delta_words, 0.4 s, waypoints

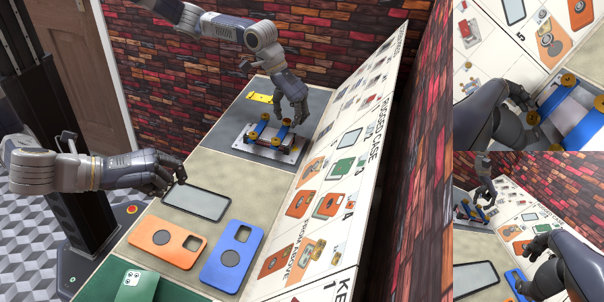R -132 493 468, 50 85 15, 81 -53 24, 37, tips 15 20 125, 24 73 125, 6 73 125, -10 40 66, -21 39 59. L 152 567 781, -1 100 0, -76 0 65, 34, tips 15 -22 124, 24 -71 126, 6 -71 125, -10 -40 66, -21 -39 60. Base. Camera 635, -2 66 75, 100 3 0

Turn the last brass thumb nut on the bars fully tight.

R right 0 close 1t500500500r500501500l500500500 L right 1 down 1 ccw 32 open 1t501500500i500500500r500500500l500500500
